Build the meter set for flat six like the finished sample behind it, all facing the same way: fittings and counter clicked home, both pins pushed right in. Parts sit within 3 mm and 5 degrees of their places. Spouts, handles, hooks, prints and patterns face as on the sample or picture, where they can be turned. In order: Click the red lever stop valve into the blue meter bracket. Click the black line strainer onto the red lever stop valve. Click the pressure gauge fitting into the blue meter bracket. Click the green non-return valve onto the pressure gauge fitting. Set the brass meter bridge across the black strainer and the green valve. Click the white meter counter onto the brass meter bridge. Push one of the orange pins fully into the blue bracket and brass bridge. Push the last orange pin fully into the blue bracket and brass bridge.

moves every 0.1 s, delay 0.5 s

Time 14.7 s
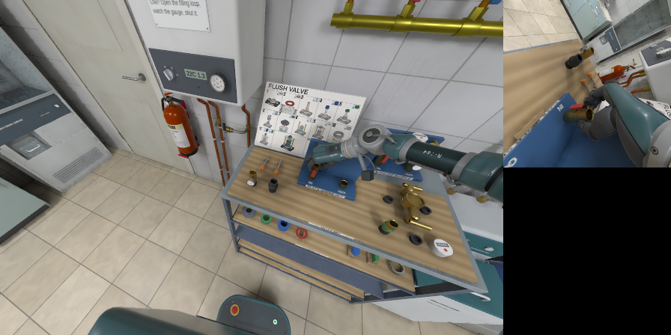C549 R562620357502595530402496519020t515529624i524564625m506565624r490543556l478542551e611547270

R498502498
R498499498
R498496498
R498496498
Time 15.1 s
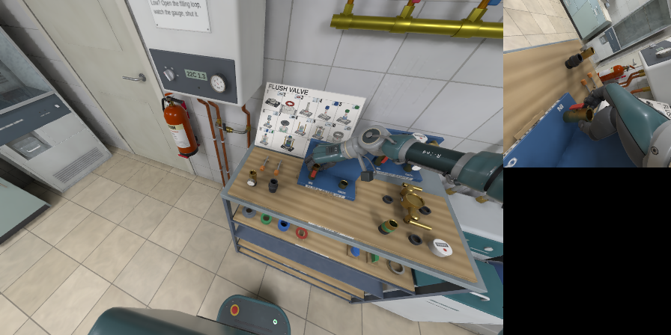C549 R562621358502595530402496519020t515529624i524564624m506565624r490543556l478542551e611547270

hold
hold
R498497498500497500500
R498497499500493500500
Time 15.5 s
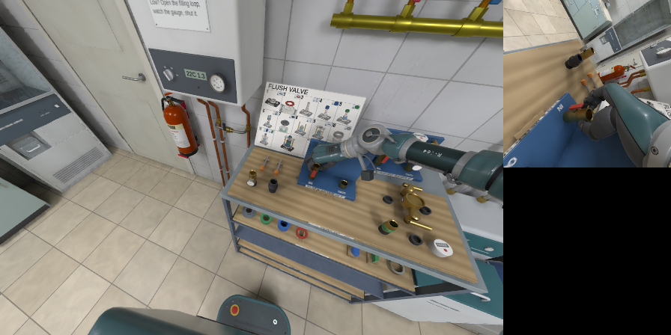C549 R562620357502596529402497519020t515529624i524564624m506565624r490543556l478542551e611546270

R498497499500491500500
R498497499500492500500
R498497499500495500500
Rm500485493
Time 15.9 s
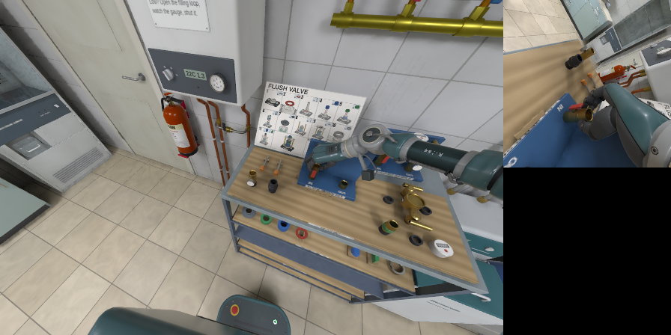C549 R562620356502596529402497518021t516529624i524565625m506565625r490543556l478542551e611546269

hold
Rt502536483
R498498498500499500500
R498498498500496500500
